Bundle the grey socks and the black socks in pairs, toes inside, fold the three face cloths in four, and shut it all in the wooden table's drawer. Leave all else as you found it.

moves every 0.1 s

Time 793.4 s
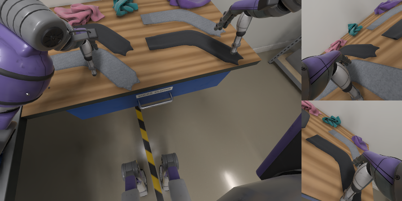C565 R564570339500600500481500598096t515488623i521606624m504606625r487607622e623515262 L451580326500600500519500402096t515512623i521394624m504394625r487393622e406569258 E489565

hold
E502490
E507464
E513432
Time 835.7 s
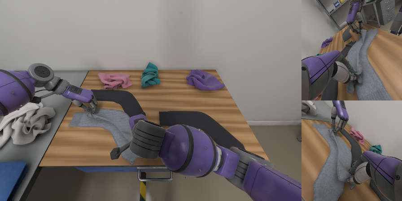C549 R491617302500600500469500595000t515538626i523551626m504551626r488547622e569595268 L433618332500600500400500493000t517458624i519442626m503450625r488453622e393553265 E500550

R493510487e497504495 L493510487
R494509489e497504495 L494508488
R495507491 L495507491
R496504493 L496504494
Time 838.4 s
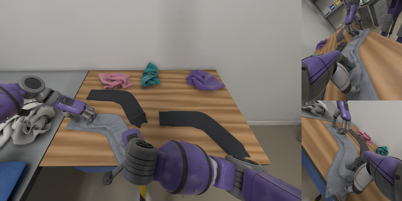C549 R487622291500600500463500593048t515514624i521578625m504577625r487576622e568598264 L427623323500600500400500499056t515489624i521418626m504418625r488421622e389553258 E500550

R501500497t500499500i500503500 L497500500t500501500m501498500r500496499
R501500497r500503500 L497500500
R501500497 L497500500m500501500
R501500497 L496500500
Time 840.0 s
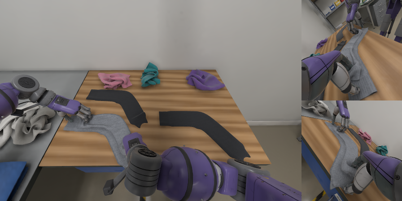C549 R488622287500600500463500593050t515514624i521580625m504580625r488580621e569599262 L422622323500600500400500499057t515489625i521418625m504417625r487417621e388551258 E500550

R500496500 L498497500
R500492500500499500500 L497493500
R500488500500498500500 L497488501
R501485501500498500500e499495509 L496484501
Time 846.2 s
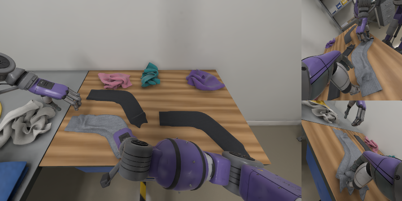C549 R479624292498600503449496586013t515530624i521558626m504559625r488554622e566597267 L418602325500600500401500490057t515489625i521418625m504417625r487417621e385544255 E500550

R499503501t500505500i500493499m500495500r500495500
Rt499506500i500492499m500495500r500495500
R500503500t499507500i500492499m500495500
Rt500508499i500497499m500495500
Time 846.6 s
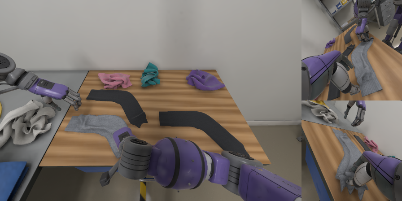C549 R479623293498600503449496586005t515533626i521553626m504554626r487548622e566597267 L418602325500600500401500490057t515489625i521418625m504417625r487417621e385544255 E500550

Rt500503499m500494500
Rm500494499
Rt501516495i499492497m500497497
Rt502527491i499486495m501495496
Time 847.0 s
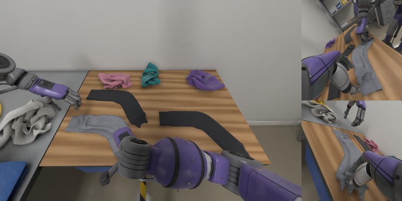C549 R479624293498600503449496586002t515534625i521552626m504551625r487547622e565597267 L418602325500600500401500490057t515489625i521418625m504417625r487417621e385544255 E500550

R501503499t503535485i498481492m501493495
hold
hold
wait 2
R500500500
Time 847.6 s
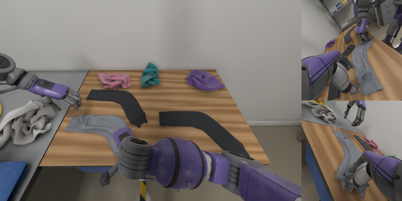C550 R472622293498600503450496586000t515537625i522552626m504552625r487547622e558595266 L412601326500600500400500491057t515489625i521418625m504417625r487417621e378543256 E500550

R500496501499500499500t504531486
R499491502498499499500
R498487503498499499500
R498484503497500498500
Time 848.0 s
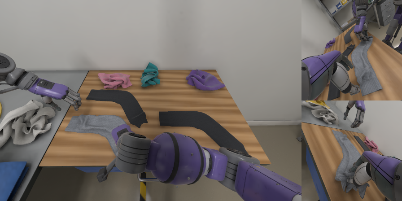C549 R478619293500600500448500585000t515537625i522553626m504552625r487547622e564596269 L418602325500600500401500490057t515489625i521418625m504417625r487417621e385544255 E500550

R498482503497500498500
R498483504498499498500
R498485503498499499500e492493511
R498489502498500499500
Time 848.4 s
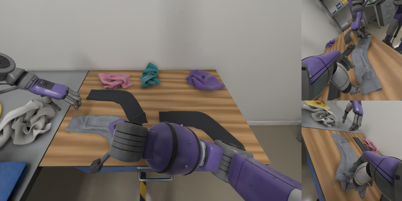C549 R478612295502600497447504585000t515537625i522553626m504552625r487547622e560593273 L418602325500600500401500490057t515489625i521418625m504417625r487417621e385544255 E500550

R499492502498500499500
hold
hold
hold
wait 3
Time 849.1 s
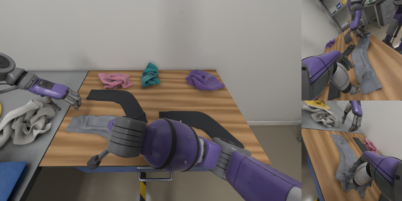C549 R477611295503600495447505585000t515537625i522553626m504552625r487547622e558592275 L418602325500600500401500490057t515489625i521418625m504417625r487417621e385544255 E500550

R499497503499499499500
R497495506499498499500
R494494510498497499500
R493493513497496498500
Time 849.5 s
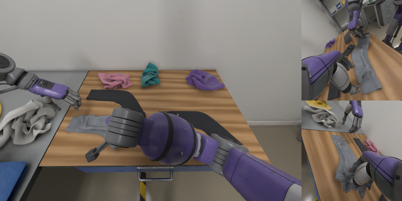C549 R476609298505600493445508583000t515537625i522553626m504552625r487547622e556591277 L418602325500600500401500490057t515489625i521418625m504417625r487417621e385544255 E500550

R491493516497495498500
R490496517496494498500
R490499517496495497500
R489501518496495497500
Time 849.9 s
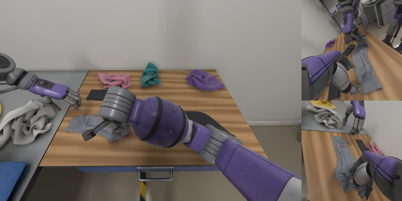C549 R472607305510599488439516577000t515537625i522553626m504552625r487547622e551586282 L418602325500600500401500490057t515489625i521418625m504417625r487417621e385544255 E500550

R488504518496495497500
R489507517496495496500
R489510516496495497500
R489510515497495497500e490486511
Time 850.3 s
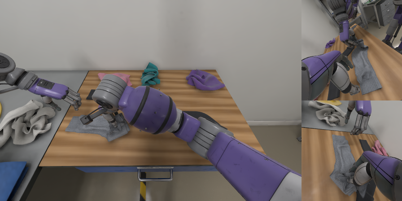C549 R467611312516597482434524571000t515537625i522553626m504552625r487547622e545582285 L418602325500600500401500490057t515489625i521418625m504417625r487417621e385544255 E500550

R489511514497496497500e491481514
R489512513496496497500e490481513
R490513510496496497500e489483510
R491512508497497497500e490485508
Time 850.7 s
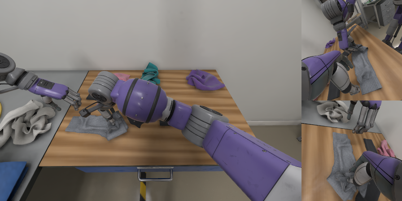C549 R462616317523595478431532565000t515537625i522552626m504552625r487547622e540574290 L418602325500600500401500490057t515489625i521418625m504417625r487417621e385544255 E500550

R493510506498497498500e491488506
R495508504499498499500e494492504
hold
R500501501500500500500
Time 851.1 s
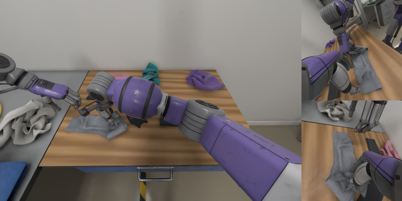C549 R461619319525594477430534563000t515537625i522552626m504551625r487547622e537570292 L418602325500600500401500490057t515489625i521418625m504417625r487417621e385544255 E500550

hold
hold
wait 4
R498501499500497500500
R496501497501494500500e500495503
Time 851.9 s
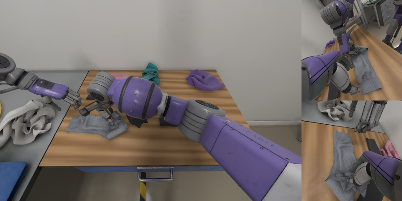C549 R461619319525594477429534562000t515537625i522552626m504551625r487547622e537570292 L418602325500600500401500490057t515489625i521418625m504417625r487417621e385544255 E500550

R493501495501492501500e501491506
R493502494501491502500e501490506
R494502495501491502500e500492504
R495501497501493501500e500494503
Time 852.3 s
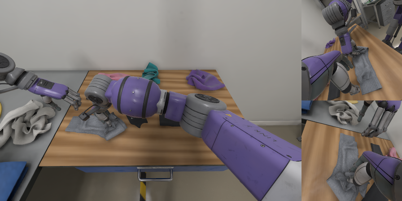C549 R458619317526595483421531553000t515537625i522553626m504551625r487547622e537566294 L418602325500600500401500490057t515489625i521418625m504417625r487417621e385544255 E500550

Re499497502
R499500499
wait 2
Rm501492496
Rt502520492i499490495m501499498r499506501
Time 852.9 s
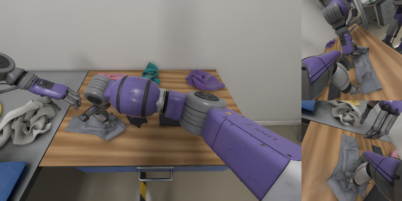C549 R457619316526595484420531551000t515537625i522553626m504551625r488547622e537566295 L418602325500600500401500490057t515489625i521418625m504417625r487417621e385544255 E500550

Rt500500498i499506499m500511500r499513501e501495502
Rt500486500i499516500m500518500r499521500
Rt500482501i499518500m500517501r500515500
Ri500513499r501508499
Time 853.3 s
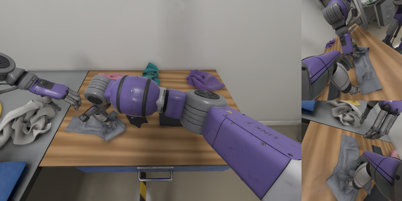C549 R457620316526595484420531551025t515527624i521567626m504568625r486567622e537564295 L418602325500600500401500490057t515489625i521418625m504417625r487417621e385544255 E500550

Rt500494500i500505499m500503500r501505499
Rt500499500
hold
Ri500499500
hold
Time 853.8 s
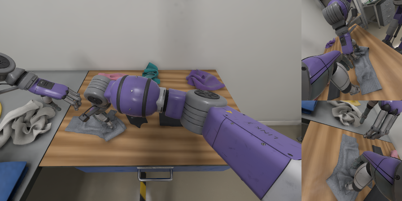C549 R457620316526595484420531551035t515522625i521572625m504571625r487571621e537564295 L418602325500600500401500490057t515489625i521418625m504417625r487417621e385544255 E500550

hold
R500499500e501494503
Re501494503
hold
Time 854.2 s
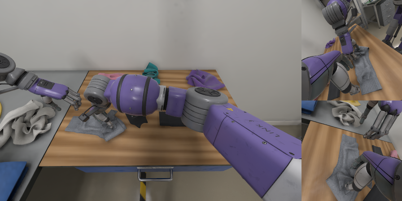C549 R457619316526595484420531551034t515522625i521571625m504571625r487572621e537563296 L418602325500600500401500490057t515489625i521418625m504417625r487417621e385544255 E500550

hold
R500499500
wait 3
R500499500
hold
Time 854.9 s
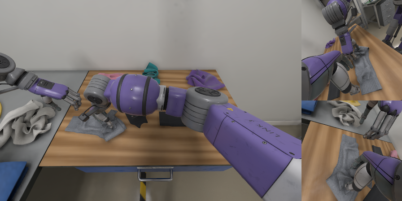C549 R457619316526595484420531551034t515522625i521571625m504571625r487572621e537563296 L418602325500600500401500490057t515489625i521418625m504417625r487417621e385544255 E500550

hold
hold
R500498500
R500493500500500501500e504495503
R501488500501500502500e507490506
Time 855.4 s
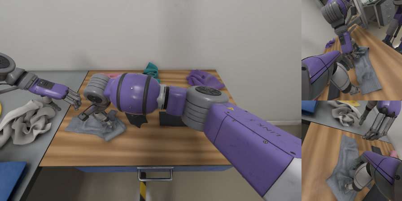C549 R457617316526595484419530551034t515522625i521571625m504571625r487572621e538562297 L418602325500600500401500490057t515489625i521418625m504417625r487417621e385544255 E500550

R502482499502501504500e511486508
R503478497503502505500e514487507
R505478496504502506500
R507481495504503507500
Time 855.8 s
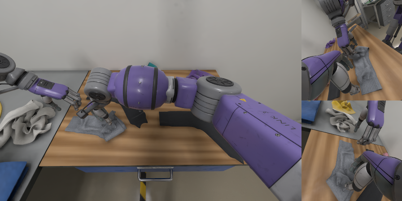C549 R458609315518598488419522554034t515522625i521571625m504571625r487572621e544557300 L418602325500600500401500490057t515489625i521418625m504417625r487417621e385544255 E500550

R511484495506503509500
R515487493508503510500
R522490490509503511500
R526492488508503511500
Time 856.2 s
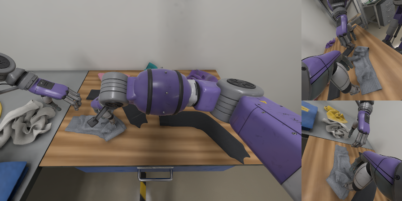C549 R464603313503600499420503559034t515522625i521571625m504571625r487572621e558560299 L418602325500600500401500490057t515489625i521418625m504417625r487417621e385544255 E500550

R527494488507503511500e541518487
R527496489507503509500
R523498491505502507500
R517499493503501505500
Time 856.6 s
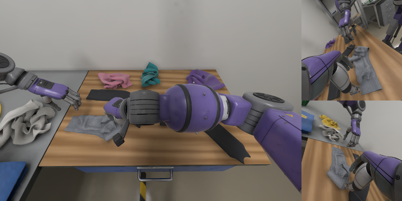C549 R475600308488599509423485562034t515522625i521571625m504571625r487572621e575566293 L418602325500600500401500490057t515489625i521418625m504417625r487417621e385544255 E500550

R509501496
R503501499501500500500
hold
hold
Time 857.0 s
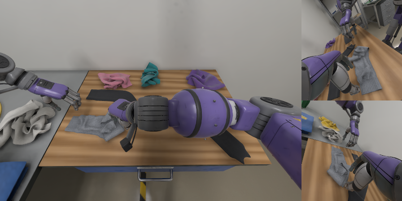C549 R477600307487598511424482562034t515522625i521571625m504571625r487572621e578567292 L418602325500600500401500490057t515489625i521418625m504417625r487417621e385544255 E500550

R501500499500501500500 L506500502t500498499i500502500m500502500r500502500
R503500498500501501500 L513500504t500495499i500503500m500501500
R505500497501502501500 L520500507t500498500i500502500m500502500
R506500496501503501500 L525500508500501500500t500495500i500503500m500502500e506501512
